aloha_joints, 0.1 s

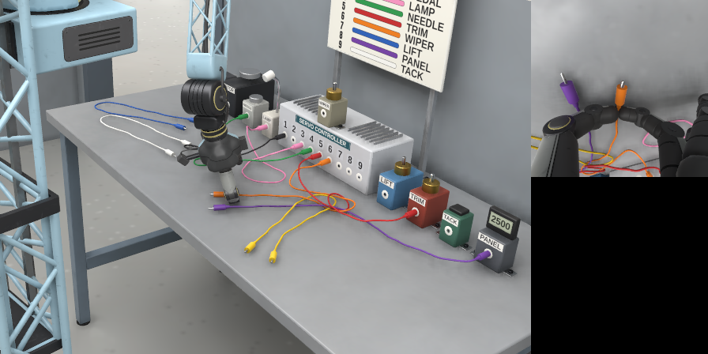R joints -15 78 -11 123 -5 -35 -34, 522 -13 5, 28 -8 -96, 60 79 11, 0, tips 0 -13 157, 30 124 157, 0 8 161, -30 125 157. Torso joints 804. Camera -596 -1159 866, 65 61 -45, 70 -72 4
[-0.260, 1.356, -0.200, 2.141, -0.087, -0.608, -0.587, 0.00, 0.000, -0.013, 0.157, 0.030, 0.124, 0.157, 0.000, 0.008, 0.161, -0.030, 0.125, 0.157, 0.804]

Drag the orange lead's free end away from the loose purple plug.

[-0.258, 1.349, -0.200, 2.147, -0.090, -0.611, -0.587, 0.00, 0.000, -0.012, 0.157, 0.030, 0.121, 0.159, 0.000, 0.002, 0.158, -0.030, 0.122, 0.159, 0.804]
